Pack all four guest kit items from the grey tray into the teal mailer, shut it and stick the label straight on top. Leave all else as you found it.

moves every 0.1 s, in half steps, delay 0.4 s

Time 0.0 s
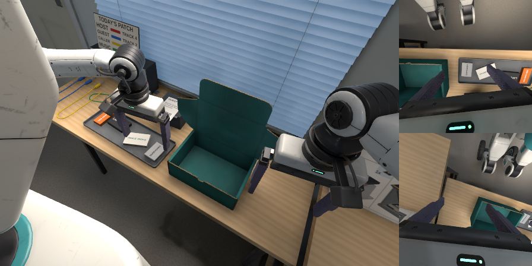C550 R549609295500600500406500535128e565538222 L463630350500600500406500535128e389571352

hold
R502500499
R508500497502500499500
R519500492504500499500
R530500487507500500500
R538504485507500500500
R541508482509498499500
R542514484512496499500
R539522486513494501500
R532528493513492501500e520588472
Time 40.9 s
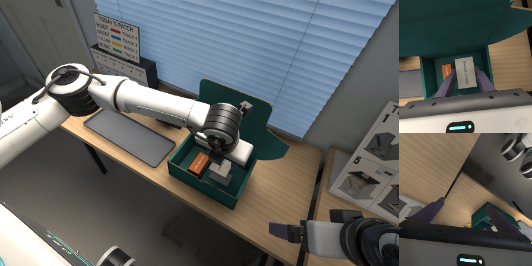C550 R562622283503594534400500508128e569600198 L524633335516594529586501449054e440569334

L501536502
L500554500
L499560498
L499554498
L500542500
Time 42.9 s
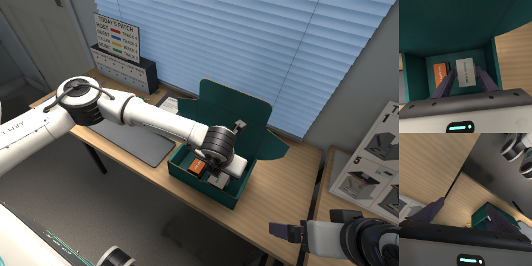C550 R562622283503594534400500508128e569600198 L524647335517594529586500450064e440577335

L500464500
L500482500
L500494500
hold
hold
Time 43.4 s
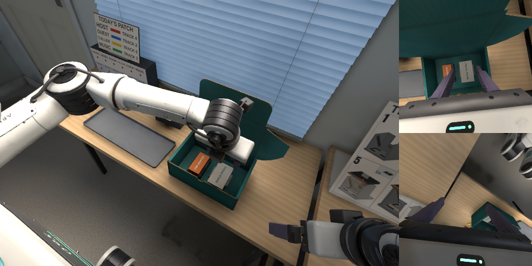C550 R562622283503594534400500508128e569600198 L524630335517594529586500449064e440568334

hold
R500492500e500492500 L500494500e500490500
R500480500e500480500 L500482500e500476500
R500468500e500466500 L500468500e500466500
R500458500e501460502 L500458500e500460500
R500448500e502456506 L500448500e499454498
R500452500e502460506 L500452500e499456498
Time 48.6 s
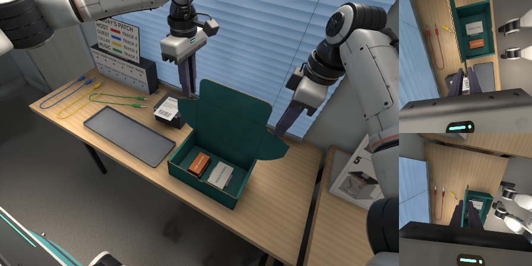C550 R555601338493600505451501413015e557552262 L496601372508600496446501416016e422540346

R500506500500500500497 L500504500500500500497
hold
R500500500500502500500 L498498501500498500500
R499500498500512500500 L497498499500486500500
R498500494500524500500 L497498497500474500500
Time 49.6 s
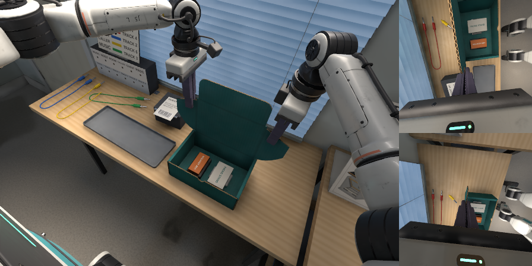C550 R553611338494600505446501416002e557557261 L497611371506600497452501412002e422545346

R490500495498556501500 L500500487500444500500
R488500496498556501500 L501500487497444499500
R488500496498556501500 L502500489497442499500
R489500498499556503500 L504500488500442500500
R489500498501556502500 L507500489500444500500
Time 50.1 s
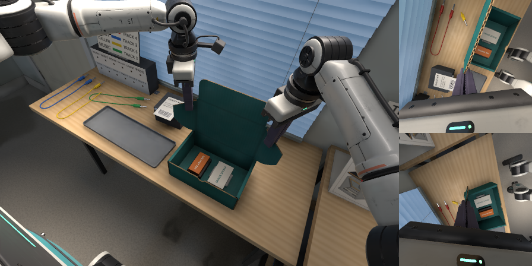C550 R551611336498600508411501455002e559559257 L496611368508600502503502400002e418544347

R487500500500556500500 L507500489500444500500
R486500503498556501500 L507500491500444500500
R489500504499554503500 L508500493499444498500
R491500503501550502500e495498508 L510500492499448498500
R493500503500540500500 L509500495500460500500
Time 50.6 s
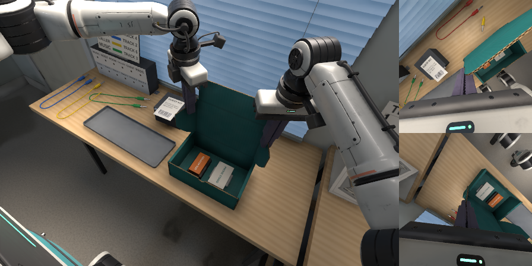C550 R548611335501600509400500506002e559561257 L497611365507600505553501415002e419544347

R494500500500528500500 L504500494502472499500
R491502493509514497500 L497502491511484494500
R489506483519504489500 L490506485519494489500
R486512473528500483500 L485512476530500483500
R482518468535500480500 L480518469537500480500
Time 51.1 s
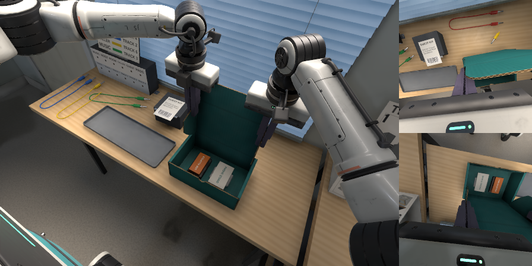C550 R545611336504600507414500551002e557561260 L499611363504600507586500450002e422543346

R480524465538500477500 L477524466541500478500
R480528465540498475500 L477528468540502476500
R483530466538496475500 L480532469541504478500
R486534469537496473500 L481534473542504480500
R488536474537496473500 L483538477540504481500
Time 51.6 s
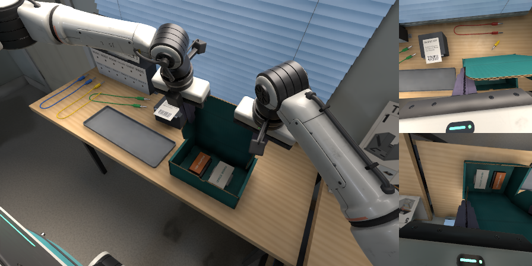C550 R542613331517594528417498556002e563568247 L496613357516594529590499456002e412542350

R490538478536498476500 L485540478539502479500e536552487
R491540482533500479500 L488544479534500481500e552540480
R492542484528500483500 L490546480528500483500e588498467
R493540488521500488500 L493544488521500488500e604472457
R495536493514500493514 L495538493514500493513e587480457
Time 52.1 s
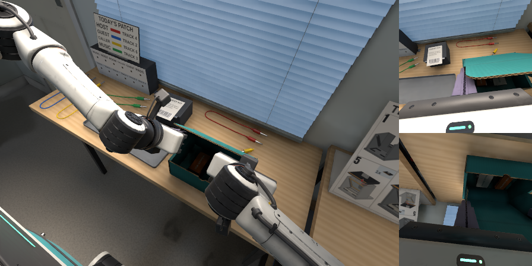C550 R537622322536569562415498552002e565579227 L491622349536569562587499451002e410550350

R499522496505500496500 L497526499e547494472
R500510500 L500512500498498501500e515496490
R499500503498500501500 L501504502
L501502502498500501500
hold
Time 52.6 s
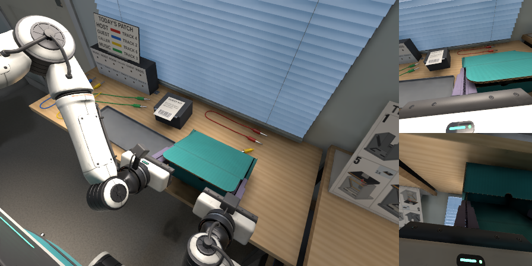C550 R535632318545544578414498551002e560589218 L489632345546543578587498450003e431551341

R499496498 L499498498
R493490486 L493490486
R486482469498500501500 L481482473
R494478455493500505500e515478477 L464478473493500505500
R509480450488500507500e525462469 L453478483486500509500
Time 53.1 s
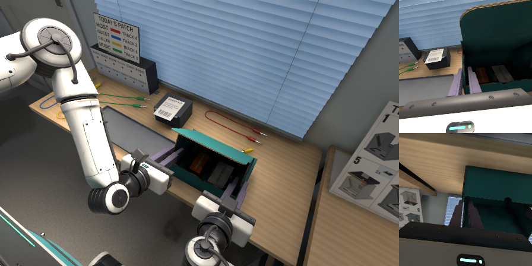C550 R534634318545544578414499551016e560590218 L488634345545544578587498450015e433551340

R523486459484500508500 L455486500485500510500
R527492475486500509500 L464494511486500507500
R517498489491500505500 L480498510
R506498498
R502500499 L500500500
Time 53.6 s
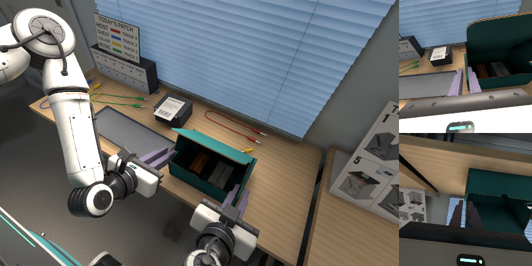C550 R534629309544549575414499551016e563585212 L481629339544549575587498450015e430547342

hold
R502502499501498502500 L500500500496500501484
R508502504500488506500 L499492496485502506500e477464506
R516498509498476511500 L499482492471504509500e447440513
R517490511496462518500 L507474485455508510500e414420515
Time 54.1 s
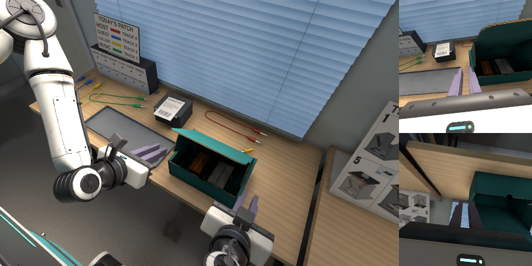C550 R537628305541556572414498551016e566579208 L476628341542555572587498450015e423542345

R512482510495452525540 L513470478446512509500e395418511
R503470507496460523540 L512470476453512505500e408440504
R493462505496472518540 L509478479464510501500e434464499
R486466503496476517540 L509484484470508500500e450474497
R486468503496478517540 L507484485470508500500e452482497
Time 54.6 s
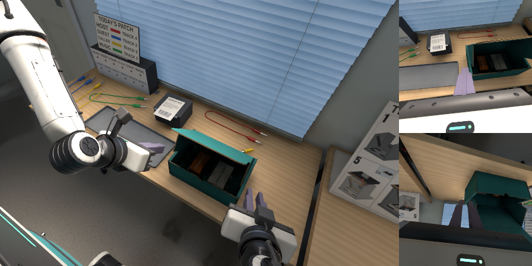C550 R540628307523560576407492535016e569567198 L477625339540572557586493449000e412531348

R486464503496478517540 L506480483470508499500e449496500
R482458504496478517540 L508478482468508499500e449514506
R476454505494480517540 L508478480466508500500e456528508
R474454505492480518534 L508478480465508498500e458536507
R471450519491476522500 L510472475457508499500e461552510
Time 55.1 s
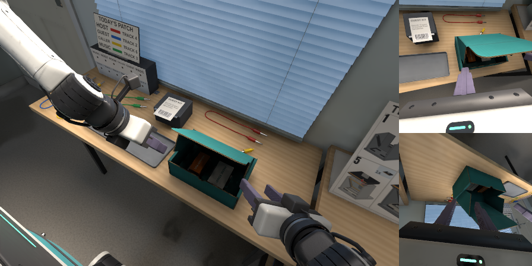C550 R539618308487565575404473506056e569554189 L479618333543588521580474447000e394520348

R467442542491474527500 L512460468442508498500e467558510
R469452565491474527500 L515454467433504497500e482560509
R474478580490478525500e515516614 L520450469431500498500
R481508586492484520500e505522616 L526450473431498498500
R485532585494488513500e495528606 L531452480431494498500
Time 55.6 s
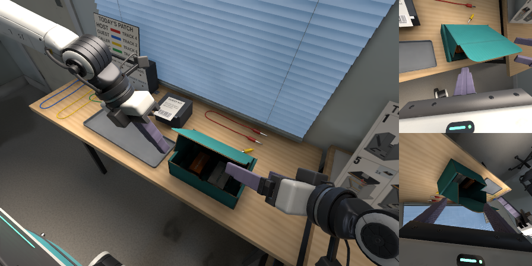C550 R533606311464565567410458491113e570551192 L482611328544589491577457453000e382528350

R487548580495492510500 L533460486432488500500
R487556575495494510500 L537464491435482503500
R486562571495496508500 L540466494436478505500
R485568568495496508500 L544470497436476507500
R484570559495496508500 L543480501440474510500
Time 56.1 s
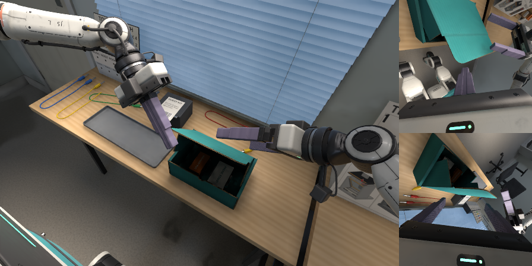C550 R526604334438559551424439478120e572557222 L489597321548561436576435495000e383544352

R485570551494498507500 L544488505445472512500
R486560537496500506500 L539496507455474510500
R488546526495500504500e465516543 L529506509467480508500
R495526515496500501500 L517508506481488505500
R498510505 L507504502
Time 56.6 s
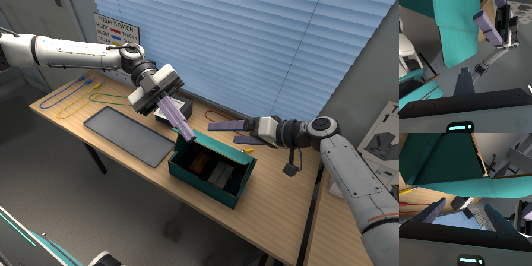C550 R521622352429555544432430478120e563569247 L500589321561521424575453547000e388559351

L502500499500498500500
R502500499
hold
hold
R497500493498502501500 L495514493
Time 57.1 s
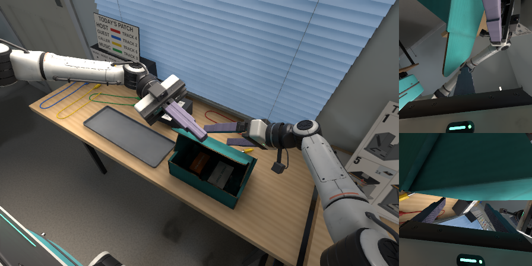C550 R519630357427554542434428479120e554574258 L506590322570508429570470565000e389566350

R493500486 L491528486
R493500488 L488534479507500495500
L486530475514500493500
L485532476521500488500
R500500500499500503500 L486534475528500483500
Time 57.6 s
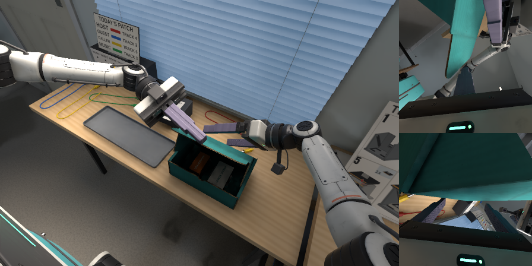C550 R518630356428555542434428480120e555574256 L505592321570509429569469565000e388567350

L489538481532500482500
R500500500500500500500 L491542486534500481500
L495546491535500480500
L497552497537500478500
R497502499 L501562504542498476500
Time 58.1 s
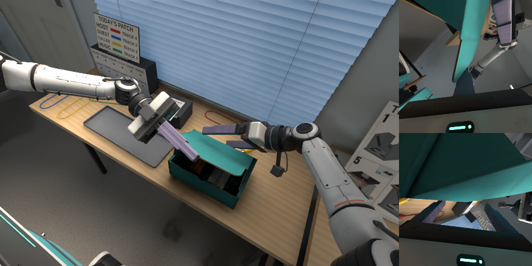C550 R518630355427554542434427481120e556574255 L502600315571513431566453559000e383571348

L509570518546498474500
L520568537544498475500
L528564553540496476500
R489502493 L527548543533498479500
L522534537524498485500
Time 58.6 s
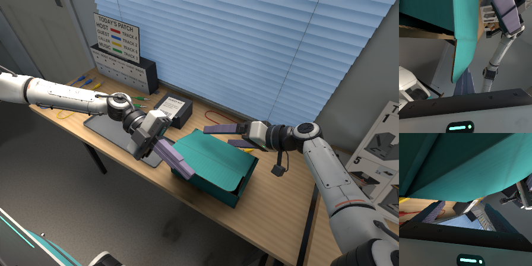C550 R519630356428555543433428480121e556574255 L499613311574522437553424537000e378576345

L513518523512498493500
hold
hold
L501500502500500500500
hold
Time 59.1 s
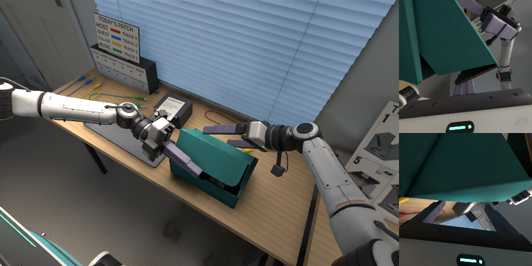C550 R518630355428555543433428480120e556574255 L505628321580526446536407507000e382585342

hold
R499502496502500499500 L505498509509502495500
R500502496506498498500 L509498518517506489500
R502504495509496495500 L508498516519504489500
R500504494511494494500 L507500512519502489500
R496508489510490492500 L506500511519500489500
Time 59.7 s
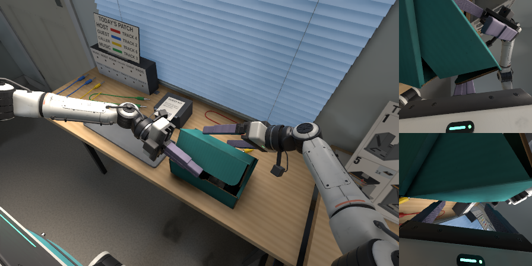C550 R518630355428555543434428480120e556574255 L505628321580527446535407506000e382585341

R494512485510488492500 L506500511519498489500e496500500
R495512487512488491500 L505502507519500487500e495502498
R495512487513488489500 L504502505519500487500e493508494
R493514486512486487500 L504502505515498490500
R495510487515486488500 L501504502512498493500
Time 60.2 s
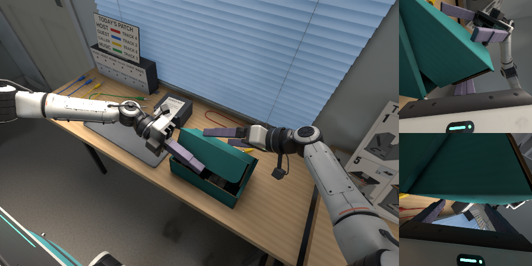C550 R519630355429554545432433472120e558575252 L507629324581528449525404488000e383586341

R497512486515486488500 L498504501507500495500
R499516485515486488500 L498504501
R497516486515486488500 L497506497
R497516486517486487500 L495504493
R500516489518486485500 L493500486
